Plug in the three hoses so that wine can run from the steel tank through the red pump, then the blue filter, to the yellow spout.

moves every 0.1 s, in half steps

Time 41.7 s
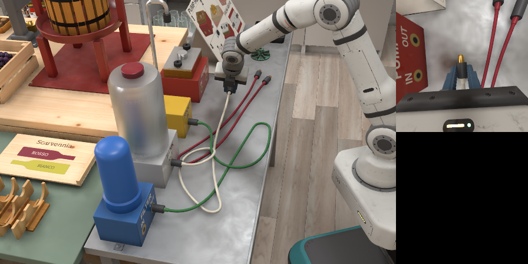C540 R516745593496592538598511484021e582638528

R499476498503446496500
R497478495503444496500
R495484491503444496500
R489494492503444496500
R485504497503444496500
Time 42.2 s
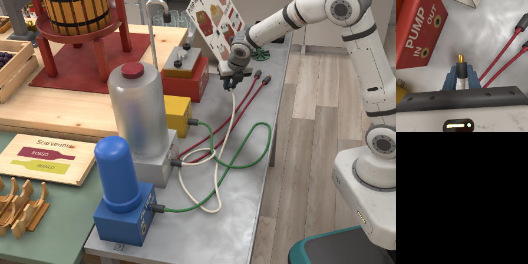C540 R515741591482592534595507532021e588635526

R479510500503444496500
R479510500504444495500
R479508502504444495500
R480510504503442496500
R480510506503442496500
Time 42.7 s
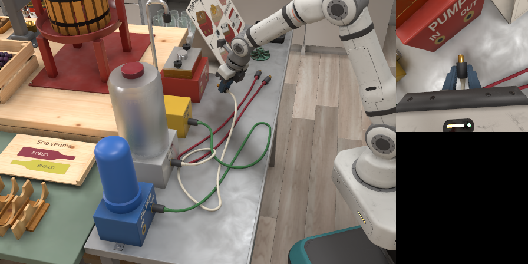C540 R509743591471593523569503572021e586636530

R480508504503444496500
R480508504504446495500
R481508503503450496500
R483508502503460496500
R485506501501472497500
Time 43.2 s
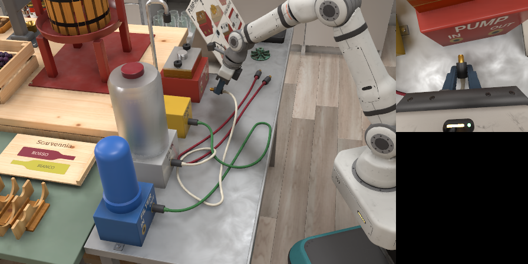C540 R505745592466593511532501595021e583640535

R488504504502486499500
R496502502
hold
hold
hold
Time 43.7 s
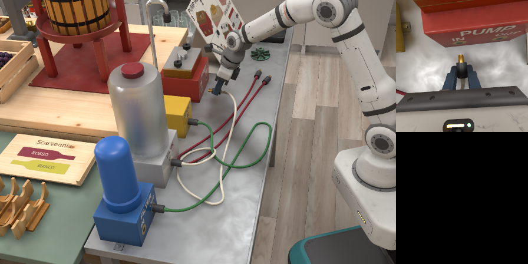C540 R503746592466594509526500597021e582641536

R490496503500498500500
R480494504
R474496507
R478498505
R482498505
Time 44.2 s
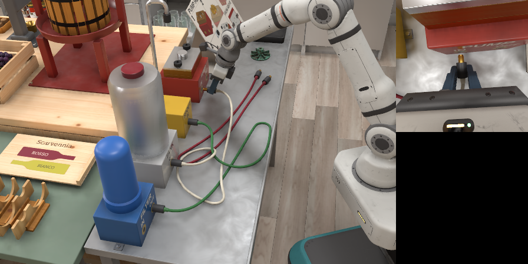C540 R499745593466594509525500597021e580642537

R484500504
R482500505
R482500505
R478498505501500502500
R473498505500500504500
